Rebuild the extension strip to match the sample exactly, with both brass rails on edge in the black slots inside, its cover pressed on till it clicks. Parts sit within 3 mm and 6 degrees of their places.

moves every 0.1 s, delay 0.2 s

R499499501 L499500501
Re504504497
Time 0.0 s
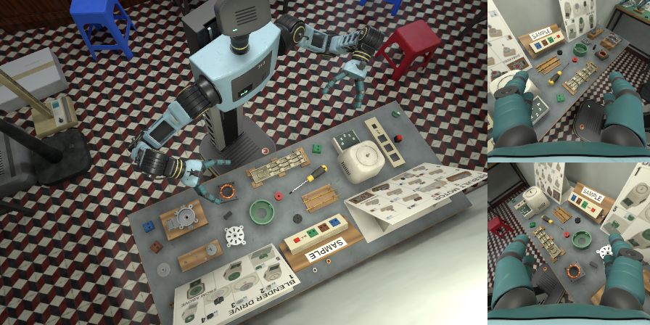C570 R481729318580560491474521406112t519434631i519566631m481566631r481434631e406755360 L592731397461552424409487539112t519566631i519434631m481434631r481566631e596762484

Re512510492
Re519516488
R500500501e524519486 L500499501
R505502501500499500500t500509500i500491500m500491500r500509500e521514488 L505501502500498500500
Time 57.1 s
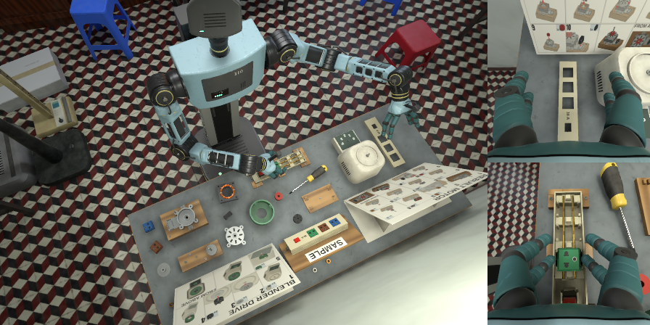C570 R538797356559577525540500408048t519468631i519532631m481530631r481469631e439781371 L662769383525574438408500462112t519566631i519434631m481434631r481566631e592757462

hold
R500481498500501500500t500498500i500502500m500503501r500498500
R499464495500504500500
R493450488500508500500m500502500
R484449480500511500500m500501500
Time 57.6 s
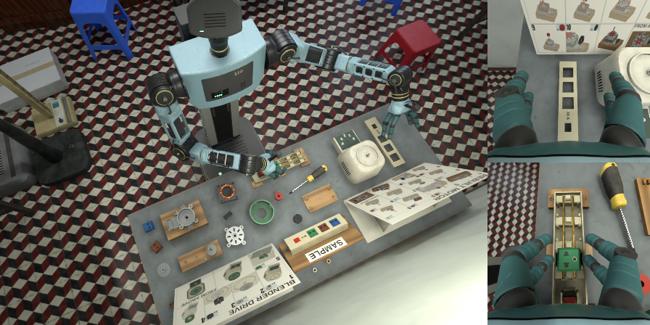C570 R538795356559577525539500408050t519467631i519533631m481532631r481467631e441780370 L662769383525574438408500462112t519566631i519434631m481434631r481566631e592757462

R469458472500513499500
R456471465500514499500
R446483461500514499500
R442490459500514500500
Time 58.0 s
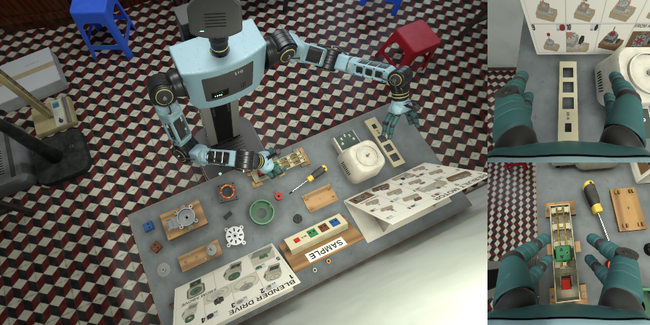C570 R533780349562576518528500404052t519466631i519534631m481534631r481466631e438779366 L662769383525574438408500462112t519566631i519434631m481434631r481566631e592757462

R441494459500514500500
R441496459500514500500
R440498459500514500500
R440498459500514500500
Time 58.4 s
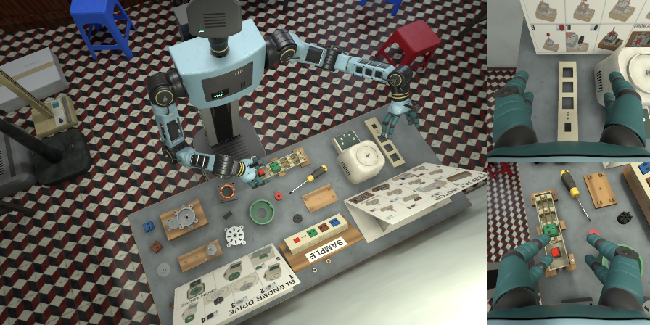C570 R512776334565576507510500401052t519466631i519534631m481534631r481466631e426779366 L662769383525574438408500462112t519566631i519434631m481434631r481566631e592757462

R439498460500514500500
R439498460500514500500e472497506
R439498460500514500500
R439499460500514500500
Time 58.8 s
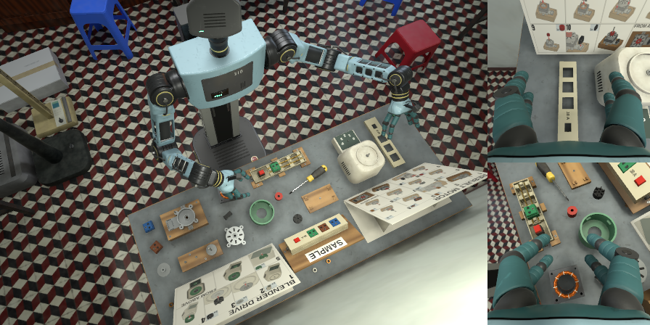C570 R496775322566575498497500400052t519466631i519534631m481534631r481466631e415779368 L662769383525574438408500462112t519566631i519434631m481434631r481566631e592757462

R439498460500514500500
R439498461500514500500
R438498461499513500500
R438499462499513500500
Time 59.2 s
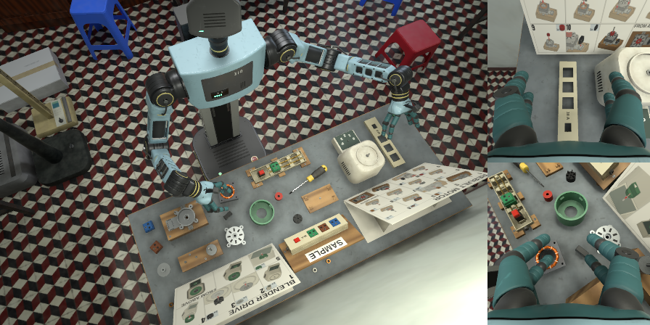C570 R474774308565575487480500402052t519466631i519534631m481534631r481466631e408777370 L662769383525574438408500462112t519566631i519434631m481434631r481566631e592757462

R438498462499513500500
R438498462500514500500
R437498462500514500500
R437499463500513500500
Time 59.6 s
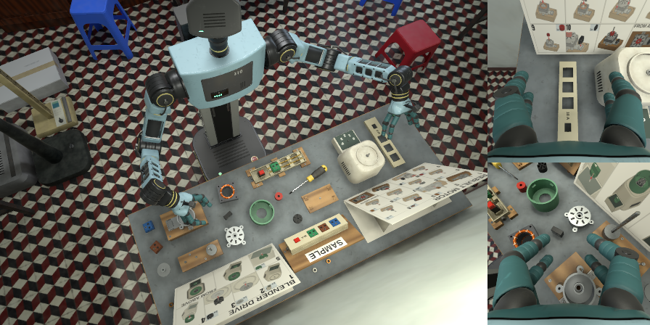C570 R457773297563574479468500405052t519466631i519534631m481534631r481466631e402774369 L662769383525574438408500462112t519566631i519434631m481434631r481566631e592757462

R437501463499513501500
R437504464499513501500
R438510465499514501500
R440517466499514500500
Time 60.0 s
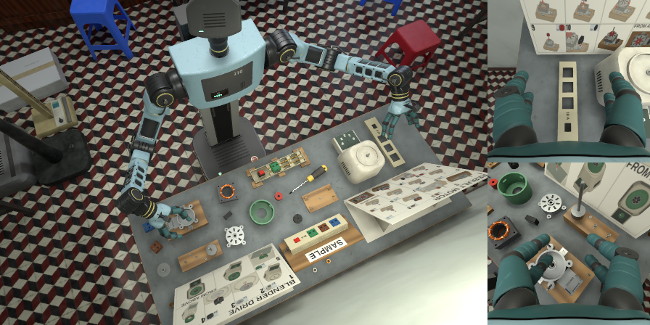C570 R437773285560574470455501411052t519466631i519534631m481534631r481466631e397770367 L662769383525574438408500462112t519566631i519434631m481434631r481566631e592757462

R448527470499513500500
R457535475499512500500
R471538483499510501500
R483536490499508501500
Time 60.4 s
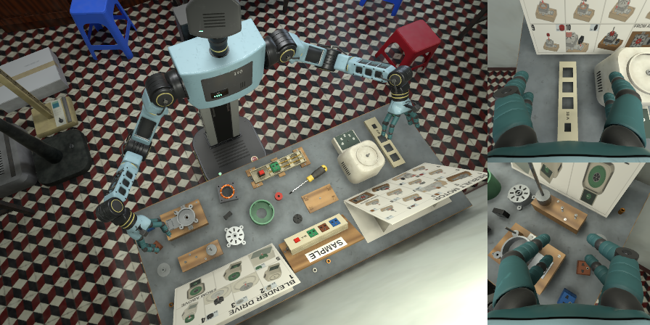C570 R419779274556574462443501418052t519466631i519534631m481534631r481466631e395768365 L662769383525574438408500462112t519566631i519434631m481434631r481566631e592757462

R492527495
R496517499
R499509500
hold
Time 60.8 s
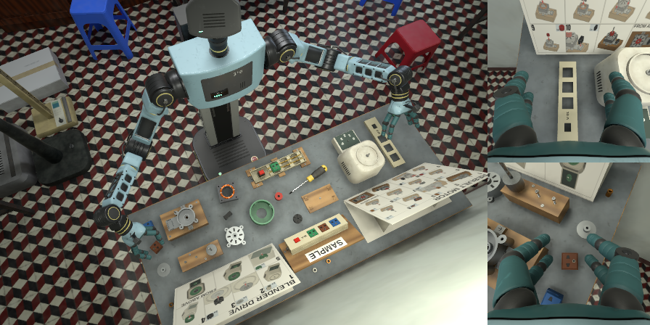C570 R414790270552574457436500423052t519466631i519534631m481534631r481466631e396769367 L662769383525574438408500462112t519566631i519434631m481434631r481566631e592757462

hold
R499501501
R499500501
hold
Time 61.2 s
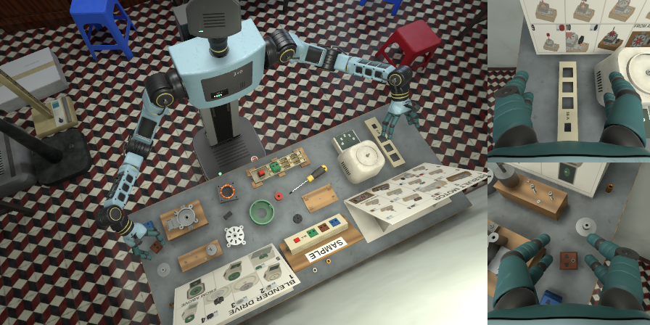C570 R414791270552574457436500423052t519466631i519534631m481534631r481466631e396770367 L662769383526574438408500462112t519566631i519434631m481434631r481566631e592757462

hold
R499506501
R499513501
R499520501
R499522501
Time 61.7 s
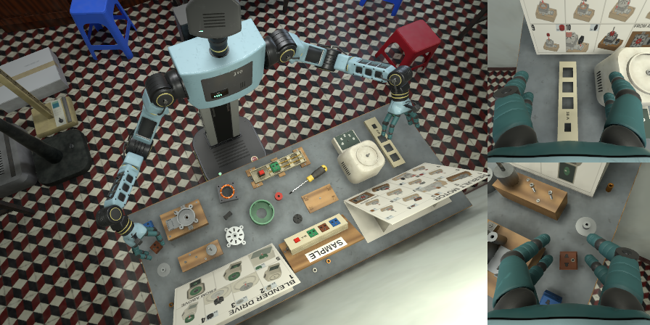C570 R413793270552574457436500423052t519466631i519534631m481534631r481466631e396770367 L662769383526574438408500462112t519566631i519434631m481434631r481566631e592757462

R499519501
R499516501
R500511501
R500508501
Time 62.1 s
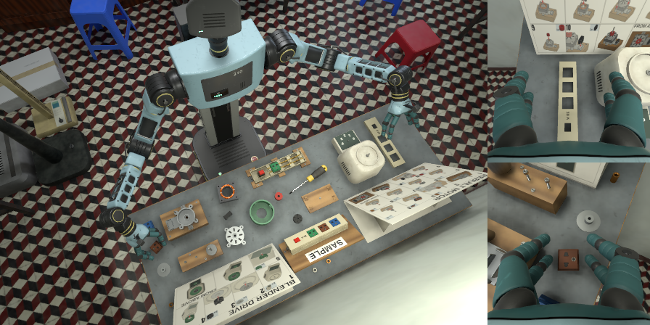C570 R413800270552574457436500423052t519466631i519534631m481534631r481466631e397771368 L662769383526574438408500462112t519566631i519434631m481434631r481566631e592757462

hold
hold
hold
hold
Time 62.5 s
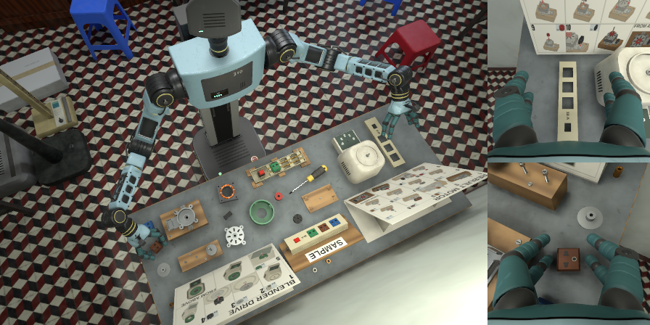C570 R413801270551574457436500423052t519466631i519534631m481534631r481466631e398772369 L662769383526574438408500462112t519566631i519434631m481434631r481566631e592757462

Rt500505500i500495500m500495500r500505500
hold
Rt500505500i500495500m500495500r500505500
Rt500505500i500495500m500495500r500505500
Rt500505500i500495500m500495500r500505500
Rt500509498i500487497m500487497r500513497
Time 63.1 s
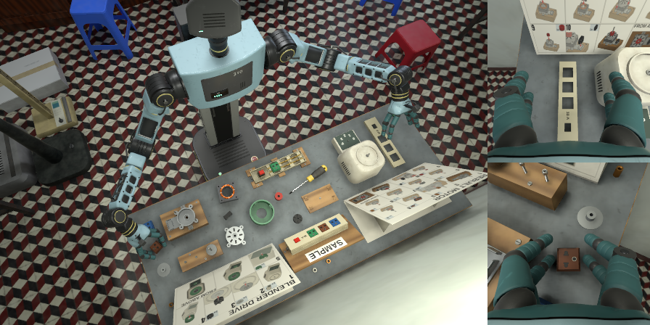C570 R413801270551574457436500423041t519471631i519529631m481529631r481471631e398772369 L662769383526574438408500462112t519566631i519434631m481434631r481566631e592757462

Rt500502500i500498500m500497500r500503500
Rm500499500
hold
hold
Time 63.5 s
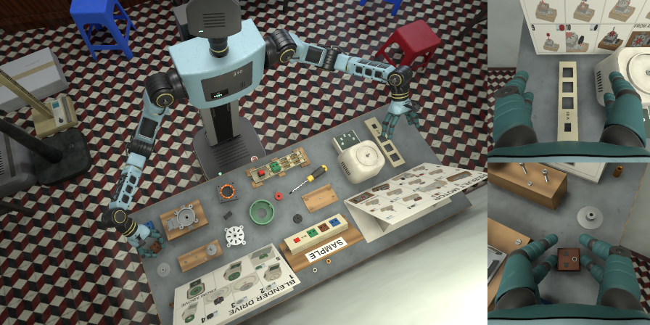C570 R413801270551574457436500423029t519477631i519522630m481526631r481474631e398772369 L662769383526574438408500462112t519566631i519434631m481434631r481566631e592757462

hold
Rm500498500r500502500
R500500501
Rr500503500
hold
Rm500497499r500503499
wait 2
R501484502501498500500m500496499
R503467504501496500500
R506448508500493500500r500503499
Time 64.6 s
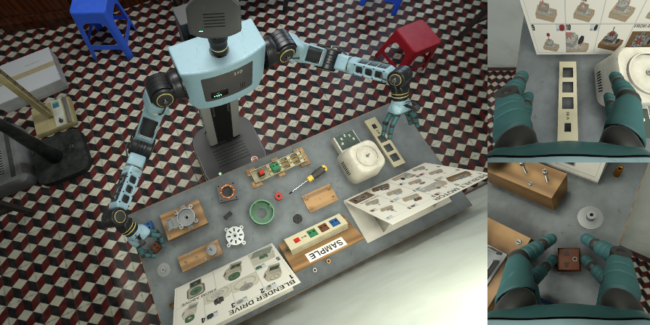C570 R414801270552574457436500423033t519475631i519525631m481526631r481475631e397772369 L662769383526574438408500462112t519566631i519434631m481434631r481566631e592757462

R511439513500490499500
R524441520500488499500m500496499
R537449526500487499500r500504499
R550463531500487500500
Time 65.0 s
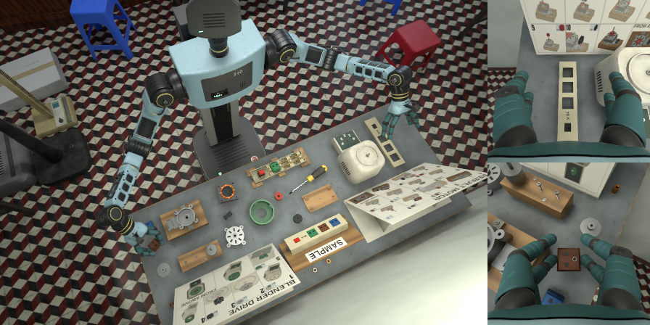C570 R417784273555574462443500418034t519475631i519525631m481526631r481474631e395768366 L662769383526574438408500462112t519566631i519434631m481434631r481566631e592757462

R557475535500487500500
R561485537501487499500m500495500r500504500
R563491538501487499500e517513505
R564495538501487499500e519514505
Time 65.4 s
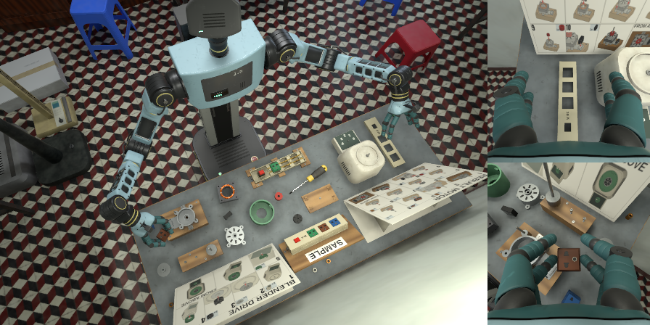C570 R434774284559574469455499411034t519475631i519525631m481525631r481474631e397770367 L662769383526574438408500462112t519566631i519434631m481434631r481566631e592757462

R564497539500487499500r500505499
R564497540500487499500m500496499
R563498540500487499500
R563498540500487499500
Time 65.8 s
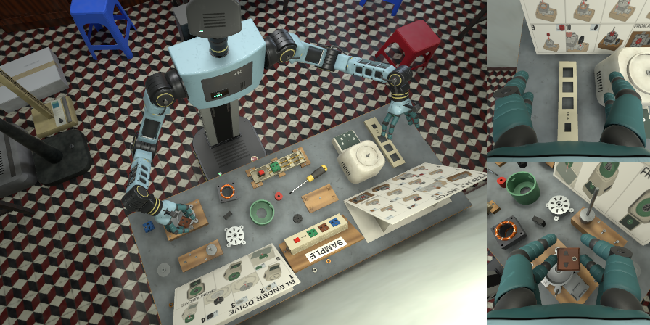C570 R453773294563575477466500406034t519475631i519525631m481525632r481474631e402774369 L662769383526574438408500462112t519566631i519434631m481434631r481566631e592757462

R562498540500487499500m500495498r500506499
R562498541500487499500
R562498541501487499500
R562498542501487499500
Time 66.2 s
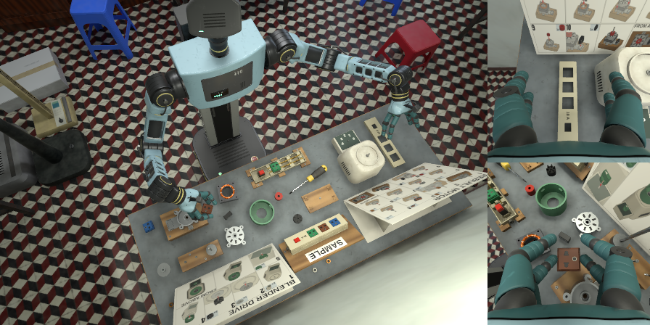C570 R476772308565575487481499402034t519475631i519525631m481525631r481475631e408777369 L662769383526574438408500462112t519566631i519434631m481434631r481566631e592757462

R562498542501487499500
R562498542500486499500
R562498542500486498500e537504495
R561498542500486498500e539503496
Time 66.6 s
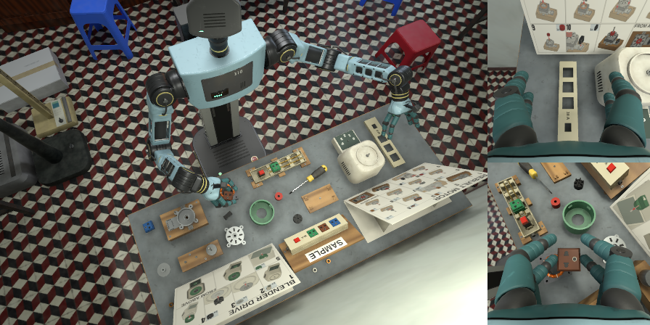C570 R493772320566575495493500400034t519475631i519525631m481525631r481475631e417778366 L662769383526574438408500461112t519566631i519434631m481434631r481566631e592757462

R561498543500487499500
R561498543500487499500r500506498
R560498543500487499500
R560499543500486499500m500494499
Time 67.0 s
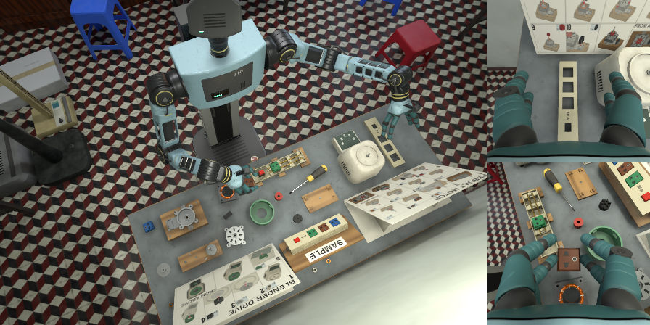C570 R513772333566575505508500400034t519475631i519525631m481525631r481475631e430779365 L662769383526574438408500461112t519566631i519434631m481434631r481566631e592757462

R560502544500486499500
R559507544500486499500
R556515543500487499500r500506499
R546527538500487499500
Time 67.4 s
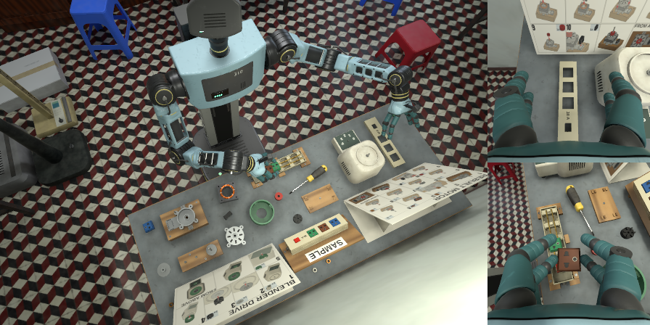C570 R536773348565574517524501403034t519475631i519525631m481525631r481475631e443777364 L662769383526574438408500461112t519566631i519434631m481434631r481566631e592757462

R535536532500488499500
R520540523500490499500
R509537515500493499500
R502527508m500493499
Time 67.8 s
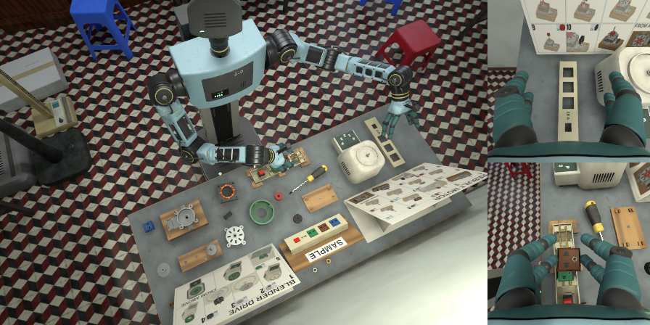C570 R549783359562574526537501407034t519475631i519525631m481525631r481475631e450776368 L662769383526574438408500462112t519566631i519434631m481434631r481566631e592757462

R499517504
hold
R499504500
Rr500507499
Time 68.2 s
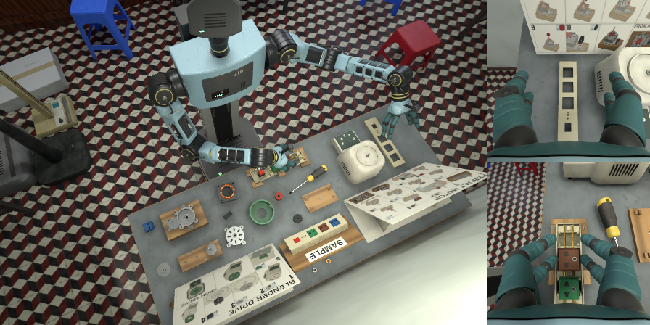C570 R550790361561574528540501408034t519475631i519525631m481525631r481475631e448778370 L662769383525574438408500462112t519566631i519434631m481434631r481566631e592757462

hold
hold
R498499501
Rm500493498
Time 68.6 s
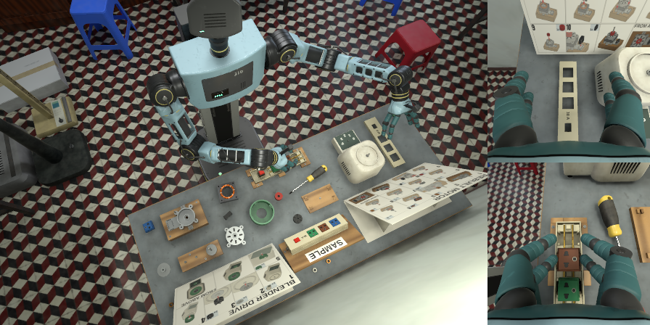C570 R550791361562574528540501408034t519475631i519525631m481525631r481475631e448778370 L662769383525574438408500462112t519566631i519434631m481434631r481566631e592757462

Rr500507498
hold
R499500500
R499504500
R498510500499500500500
R498513501
